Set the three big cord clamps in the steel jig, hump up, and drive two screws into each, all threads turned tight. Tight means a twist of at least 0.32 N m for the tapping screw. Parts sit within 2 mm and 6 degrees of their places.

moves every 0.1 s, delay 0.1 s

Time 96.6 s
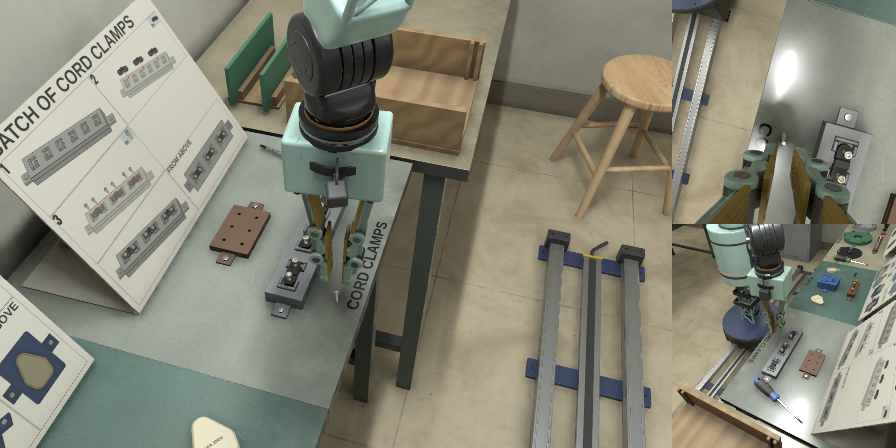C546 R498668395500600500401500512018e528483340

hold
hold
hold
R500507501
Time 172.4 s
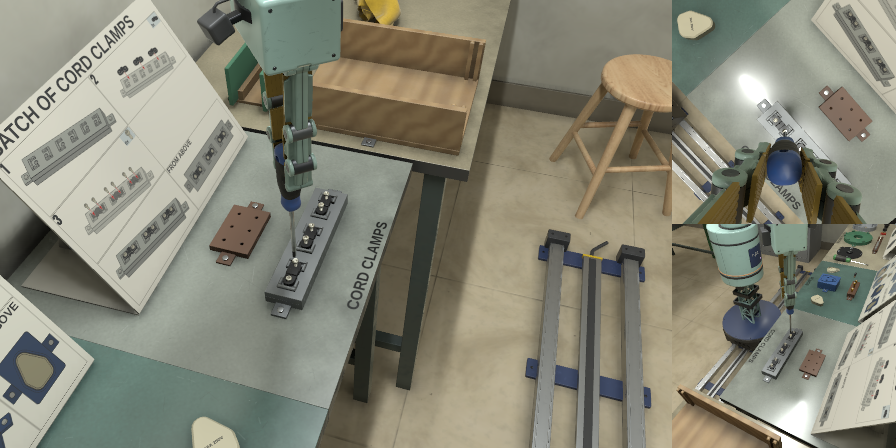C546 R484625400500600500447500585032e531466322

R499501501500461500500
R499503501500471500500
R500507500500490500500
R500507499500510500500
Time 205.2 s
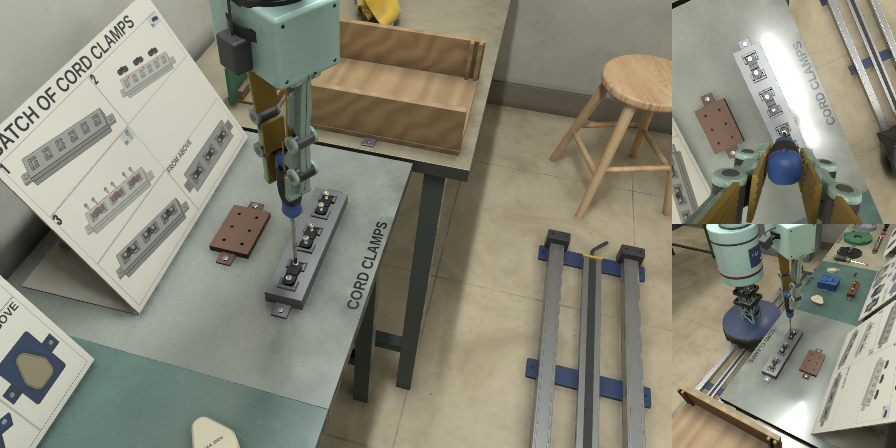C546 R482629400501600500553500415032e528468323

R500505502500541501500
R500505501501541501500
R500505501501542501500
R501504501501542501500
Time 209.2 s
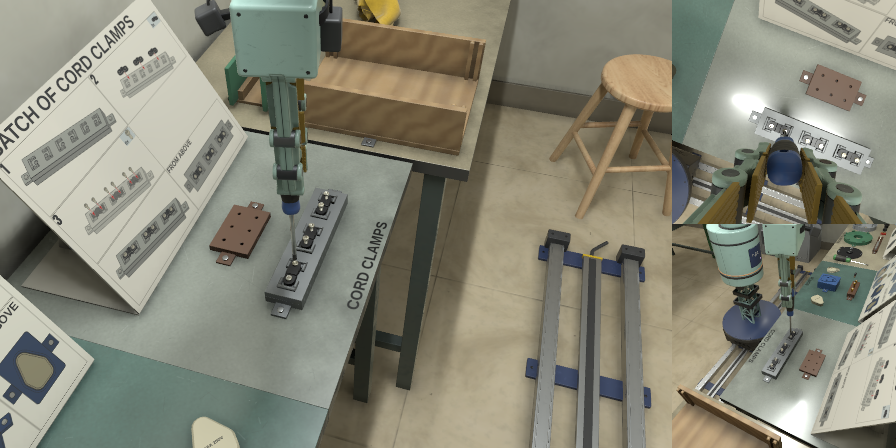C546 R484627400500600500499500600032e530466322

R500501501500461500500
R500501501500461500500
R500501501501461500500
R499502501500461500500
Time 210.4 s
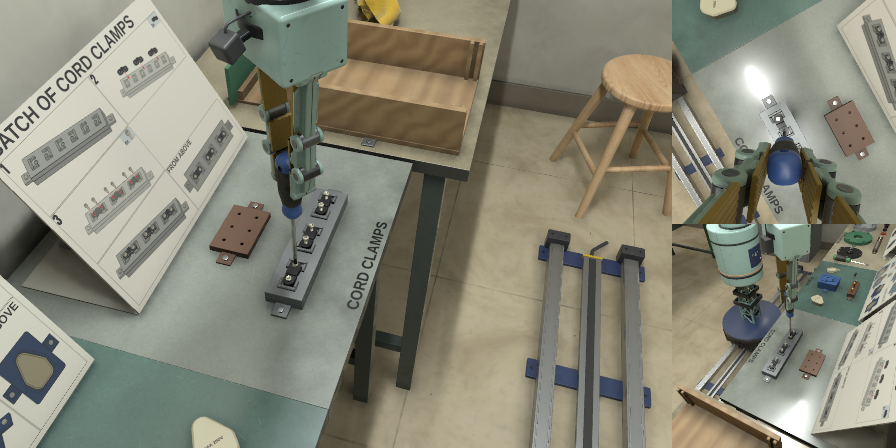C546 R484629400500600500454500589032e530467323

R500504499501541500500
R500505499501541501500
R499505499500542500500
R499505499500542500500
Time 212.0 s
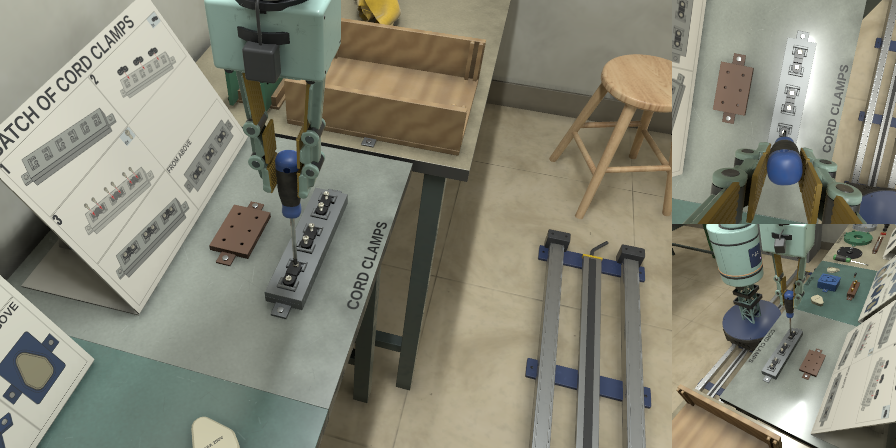C546 R482629399501600500592499461032e528468323

R500504501500541501500
R500504502500541501500
R499504502500542501500
R500504501501542501500
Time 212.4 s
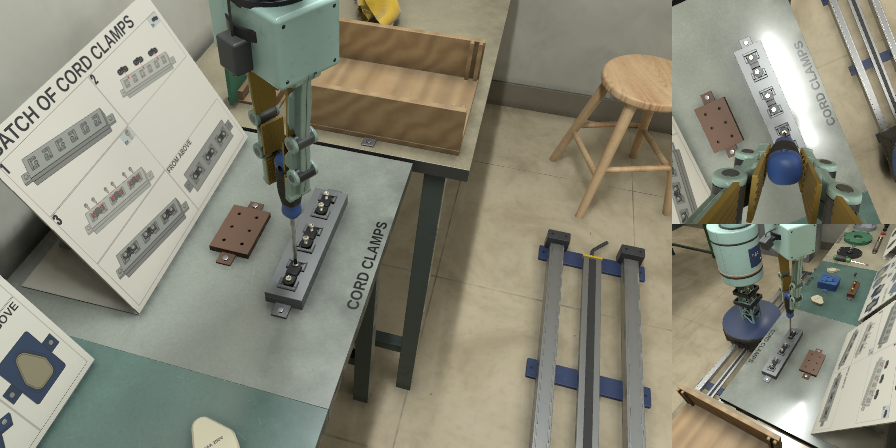C546 R482629400501600500554499416032e528468323

R500504501501542501500
R500504502501541501500
R500504502500541501500
R501504502501542501500
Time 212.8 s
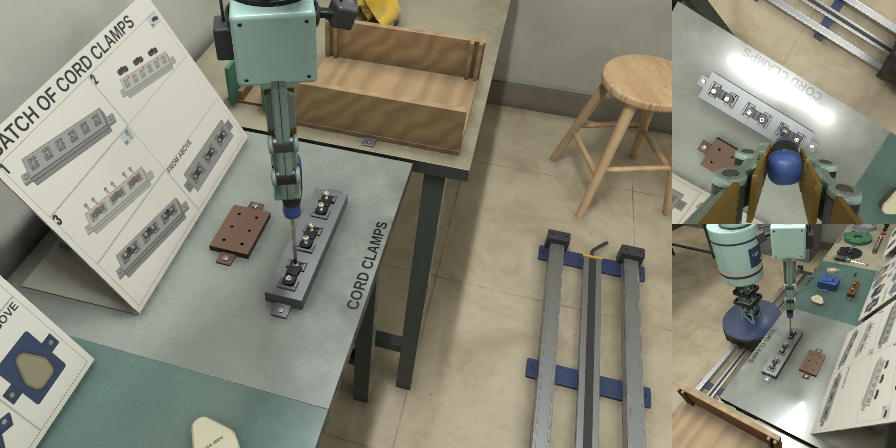C546 R482629400501600500496500400032e528468324

R501504501501542501500
R501505501501541500500
R501505502500532500500
R501504501500516500500
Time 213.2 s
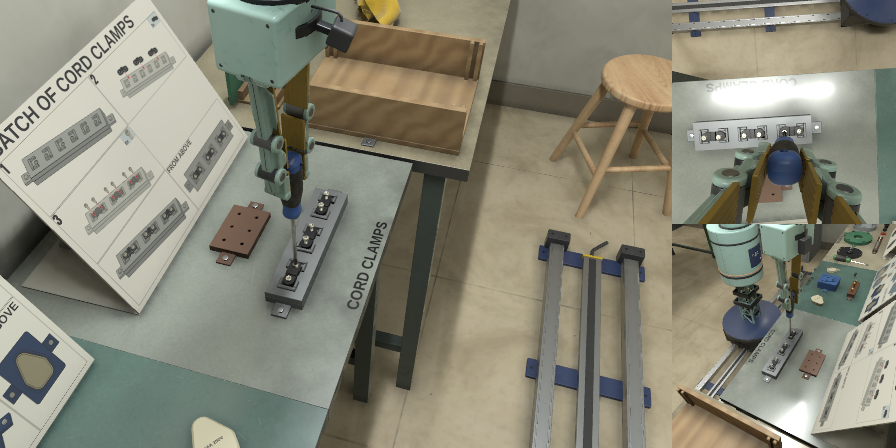C546 R482629401500600500441500420032e529468324

hold
R500504500501502500500
hold
hold
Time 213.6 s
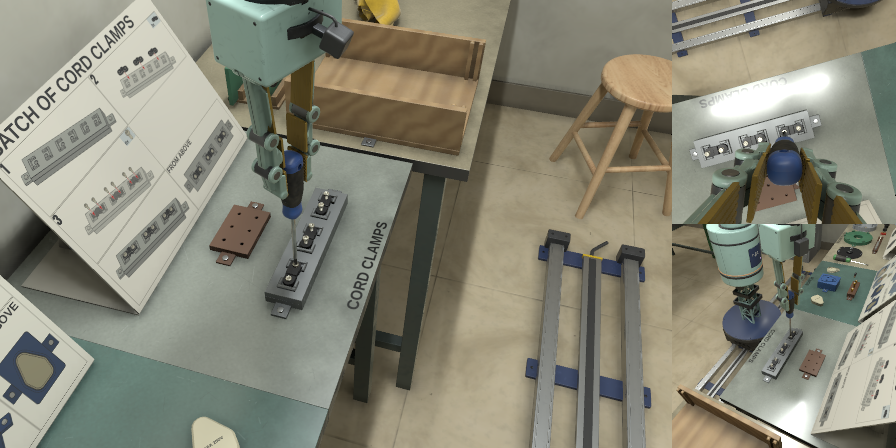C546 R482629401500600500435500424032e529468324

R500499500501495500500
R500494499501488500500
R499493498500476500500
R499496499500465500500
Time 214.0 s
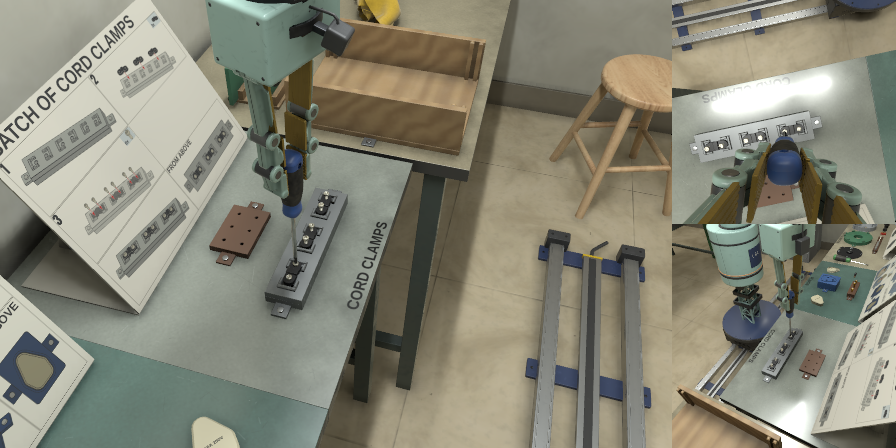C546 R482628401500600500442500419032e529467323

R499500499500460500500
R500500498500460500500
R500500498500460500500
R500500499500460499500
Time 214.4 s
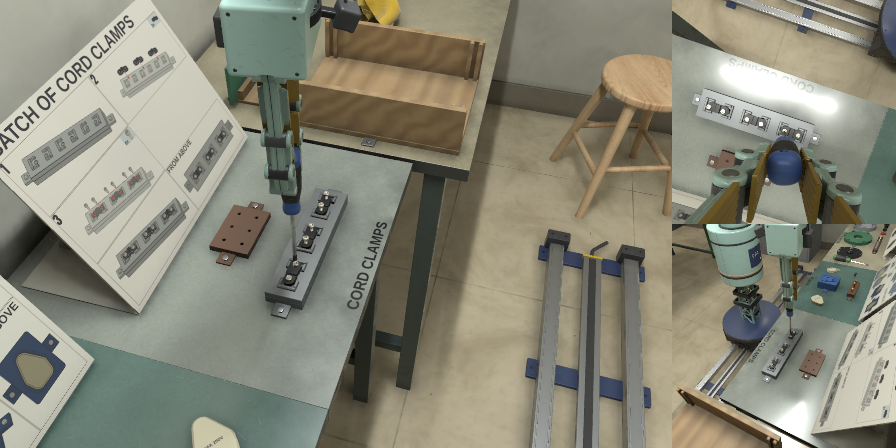C546 R482627400500600501504501400032e529467322

R501499499500461499500
R501499499499461500500
R501500499499461500500
R501500499500461500500
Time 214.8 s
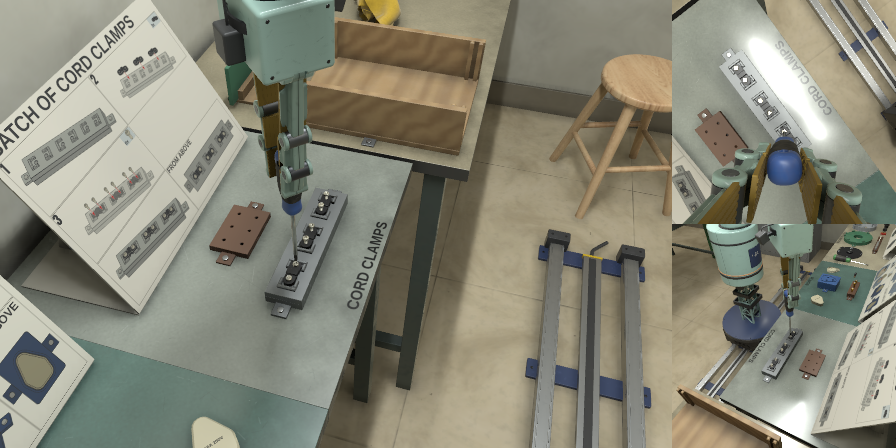C546 R482627399500600500560500420032e529467322

R501500499500461500500
R501499499500461500500
R501500500500461500500
R501500500500461500500
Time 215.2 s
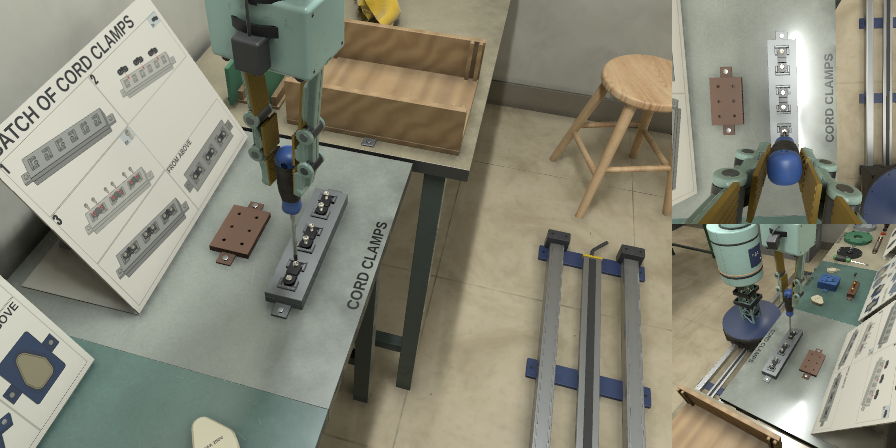C546 R482627399500600500595500469032e530466322

R501500500500461500500
R501500500500461500500
R502499500500461500500
R502499501500461500500
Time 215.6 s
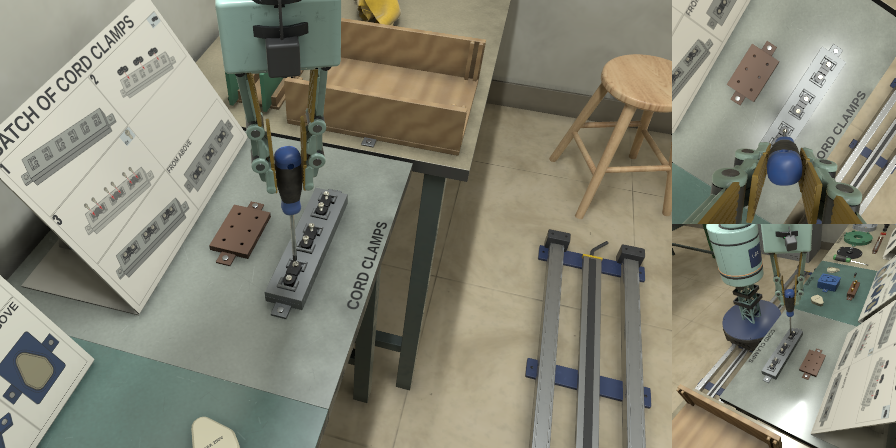C546 R483627399500600500598500521032e530466322

R501500501500461500500
R501500501500461500500
R501500501501461499500
R501500501501461500500
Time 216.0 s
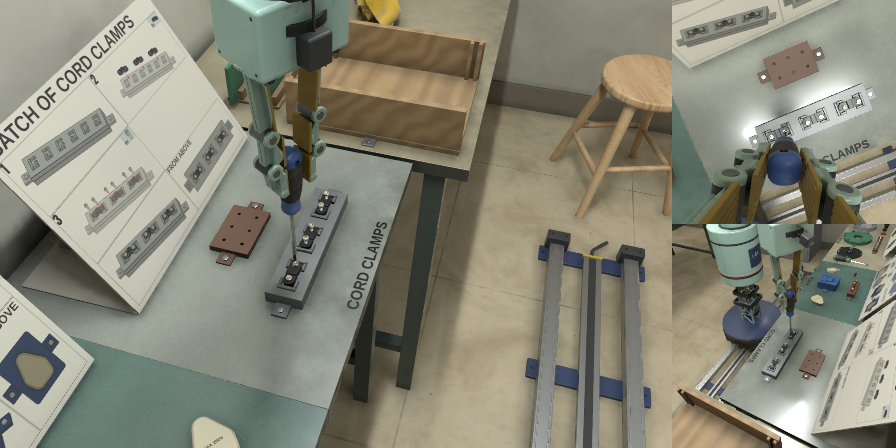C546 R484627399500600500563500578032e530466322

R500500501500461500500
R500499501500461500500
R500500501500461500500
R500500501500461500500
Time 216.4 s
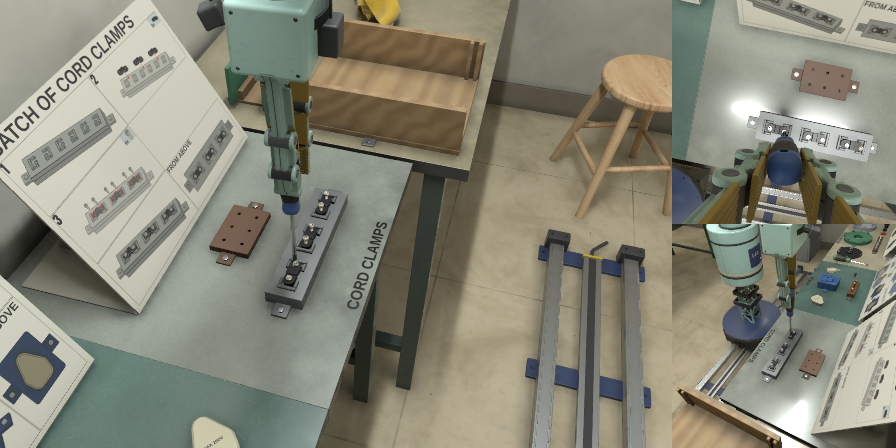C546 R484627400500600500508500600032e530466322

R500501502500461500500
R500501502500461500500
R500501501500461500500
R499501501500461500500
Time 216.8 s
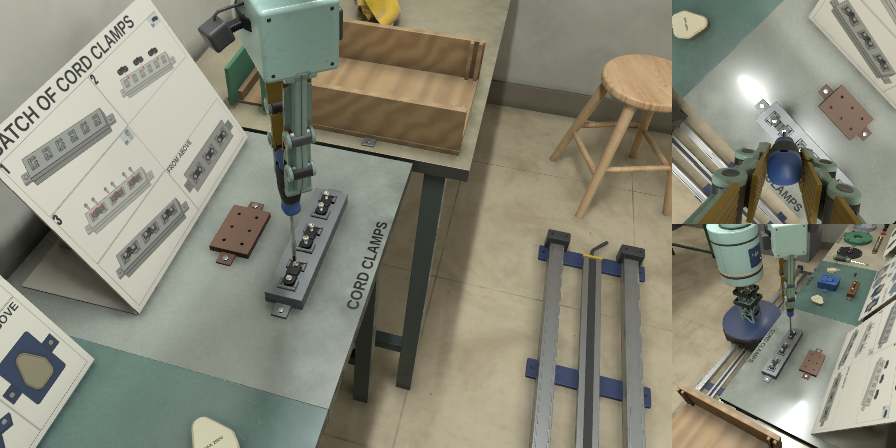C546 R484628401500600500449500586032e530467323

R499501501501461500500
R499503500500469500500
R500506499500487500500
R500507500500507500500
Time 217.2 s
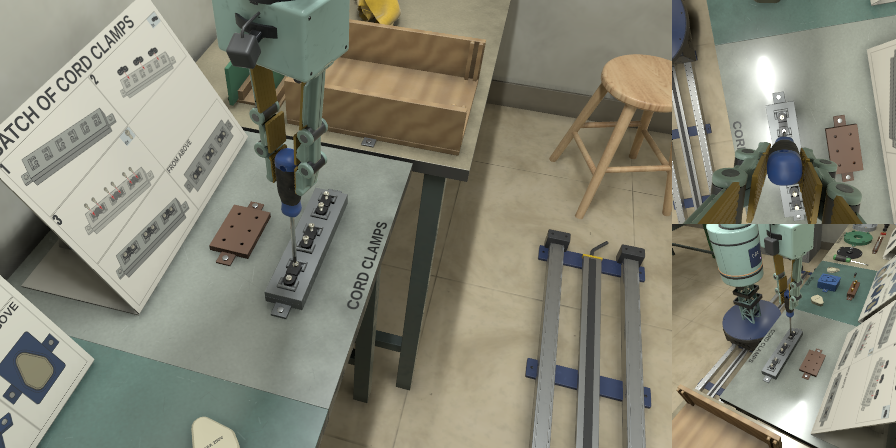C546 R483629401500600500414500551032e530468324

R501504500500525500500
R501505499500537500500
R501505499501540500500
R500505499501541500500
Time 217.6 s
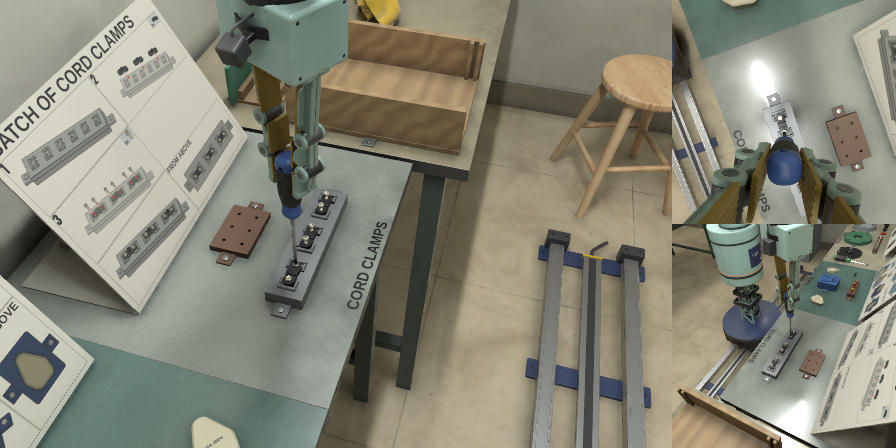C546 R484629401500600500435500576032e530468324

R500505499500541500500
R500505499500541501500
R500505499501542501500
R500505499501542500500
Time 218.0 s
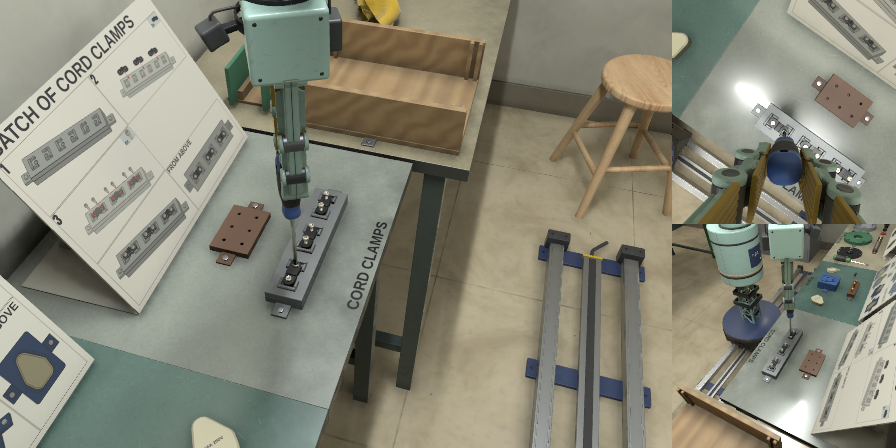C546 R484629400500600500489500599032e530467324

R499505499500541500500
R500505499500541500500
R500505499500541500500
R499505499500541500500
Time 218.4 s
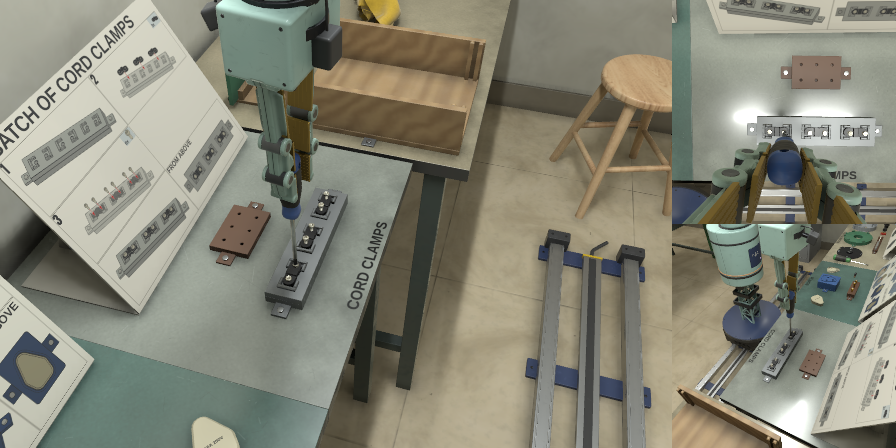C546 R484629399500600500555500584032e530467323

R499505499500540500500
R499505499500541500500
R499505500500542500500
R499505500500542500500
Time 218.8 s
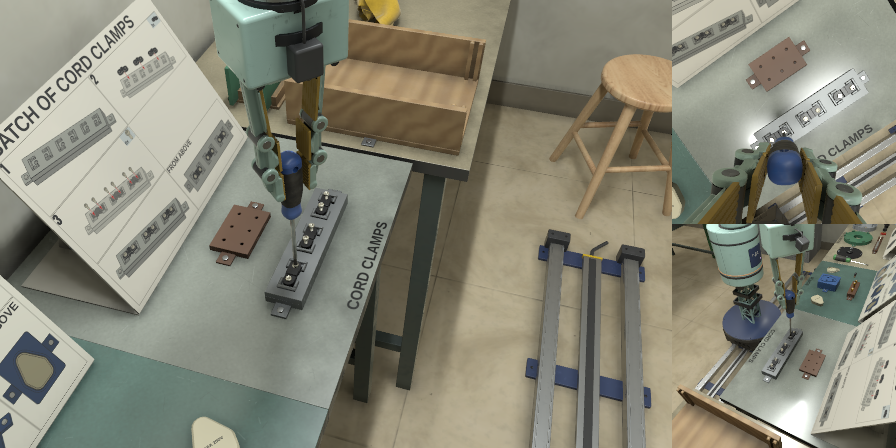C546 R483629399500600500593500538032e529467323

R499505500500542500500
R499505500500542500500
R499505500500542500500
R499505501500542500500
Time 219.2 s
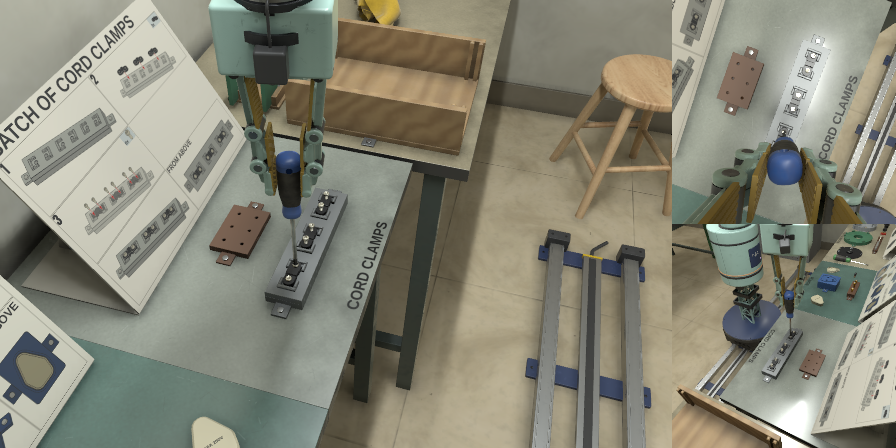C546 R483629399500600501597500477032e529467323

R499505501500542501500
R499505501500542501500
R499505502500542501500
R499505501500531501500
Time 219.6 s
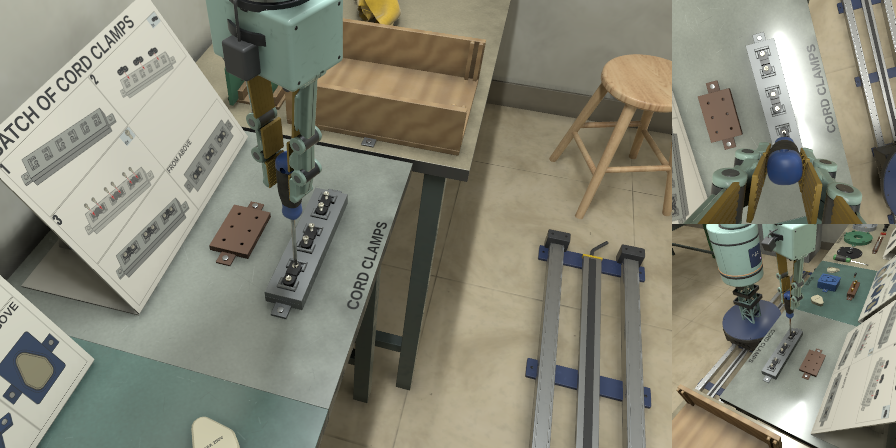C546 R482629399501600500566500425032e528468323

R500505501500515501500
hold
hold
R500505500500505501500
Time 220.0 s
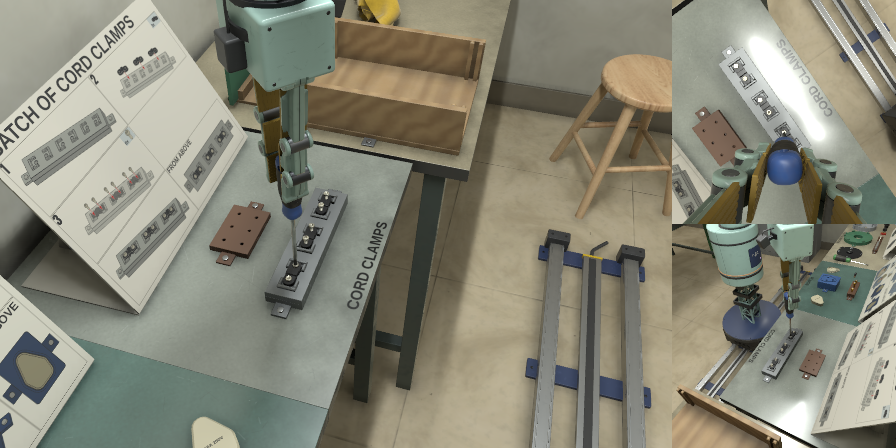C546 R482629400501600500550500413032e528468323

R500505500501508501500
R500505500501507501500
hold
hold
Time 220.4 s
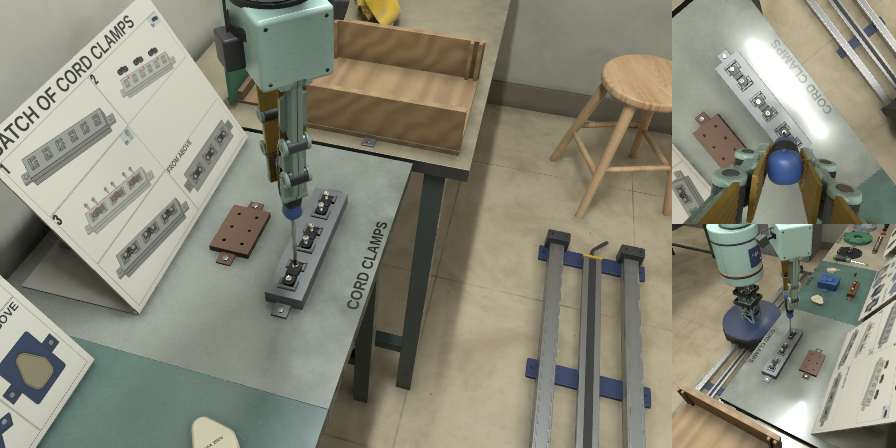C546 R482629399500600500543500410032e528468323

R499505501500505501500
R499505501500508501500
R500505501500506500500
hold
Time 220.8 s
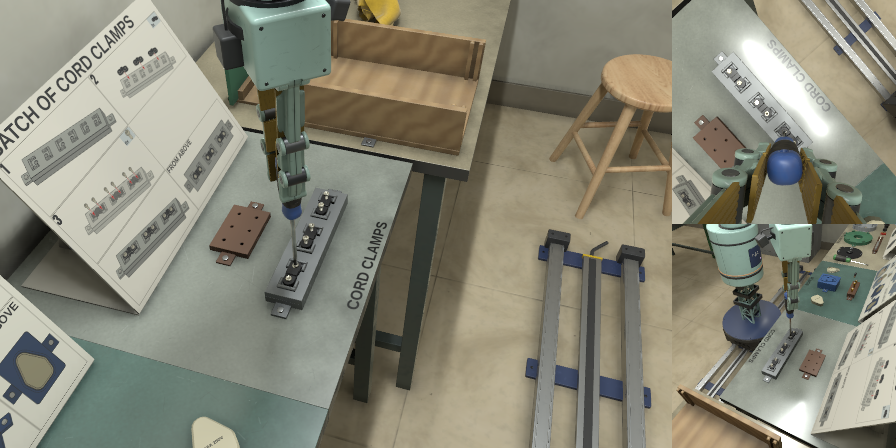C546 R482629400501600500538499407032e528468324

R501505500501502501500
hold
R500505500
hold
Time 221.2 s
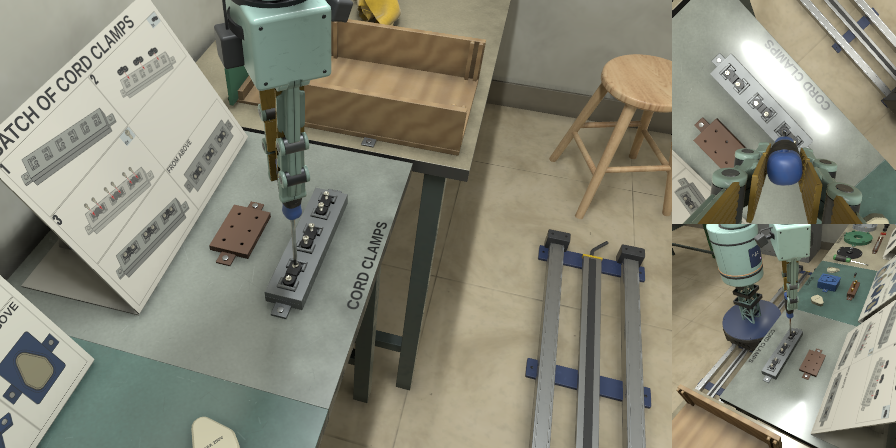C546 R482629400500600500537500407032e529468323

R500505500501505500500
R500505500500508500500
R500504501500506500500
hold
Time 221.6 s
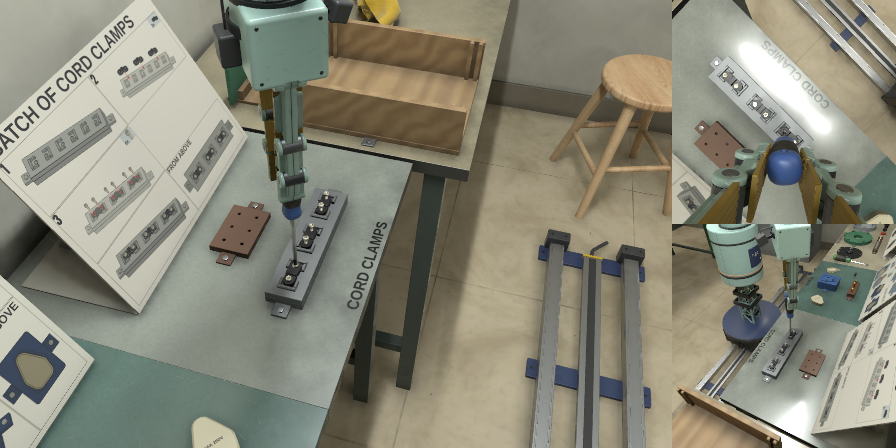C546 R482629400500600500532500405032e528468323

hold
hold
R500505500501506500500
R500505500501509500500
